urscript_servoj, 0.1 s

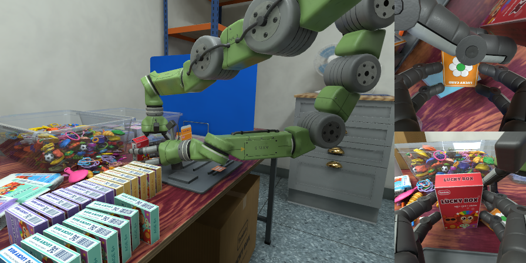R joints -43 7 8 74 94 45 -23, 622 103 49, 98 10 -19, 10 -100 0, 66, tips 18 -41 146, 18 41 147, -18 41 147, -18 -41 147. L joints -19 56 6 22 31 -102 -86, 657 4 7, 0 0 -100, 72 69 0, 50, tips 18 33 135, 18 -33 136, -18 -32 136, -18 32 135. Torso joints 577. Base. Camera 98 622 269, 52 -83 -20, -85 -53 1
servoj([-0.7523, 0.1277, 0.1315, 1.2845, 1.6447, 0.7772, -0.3991]) # right
rq_move(122) # right
set_thumb([0.018, -0.041, 0.146]) # right
set_index([0.018, 0.041, 0.147]) # right
set_middle([-0.018, 0.041, 0.147]) # right
set_ring([-0.018, -0.041, 0.147]) # right
servoj([-0.3258, 0.9857, 0.1051, 0.3865, 0.5496, -1.7777, -1.5010]) # left
rq_move(155) # left
set_thumb([0.018, 0.033, 0.135]) # left
set_index([0.018, -0.033, 0.136]) # left
set_middle([-0.018, -0.032, 0.136]) # left
set_ring([-0.018, 0.032, 0.135]) # left
set_torso([0.577])
set_base([0.000, 0.000, 0.0000])

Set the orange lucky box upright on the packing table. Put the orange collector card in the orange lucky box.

servoj([-0.3255, 1.0055, 0.0793, 0.3768, 0.5402, -1.7573, -1.5107]) # left
rq_move(173) # left
set_thumb([0.018, 0.028, 0.133]) # left
set_index([0.018, -0.024, 0.133]) # left
set_middle([-0.018, -0.025, 0.133]) # left
set_ring([-0.018, 0.025, 0.133]) # left
set_base([0.000, 0.000, 0.0001])
